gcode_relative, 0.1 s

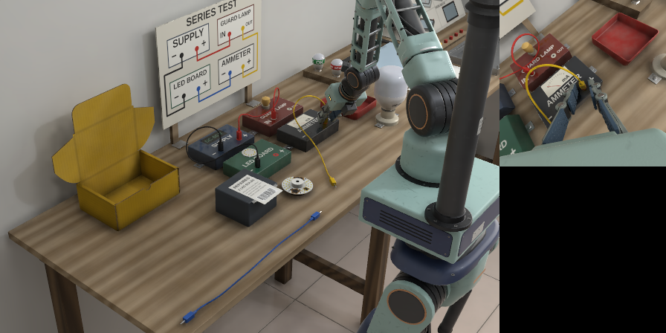R 527 -347 69, 56 -31 -77, -49 -87 0, 27. Base. Camera -503 1221 1090, 55 -64 -54, -76 -65 0

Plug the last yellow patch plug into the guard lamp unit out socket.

G91 G1 X0.0 Y0.0 Z0.0 A0.0 B0.0 C0.0 S29.9
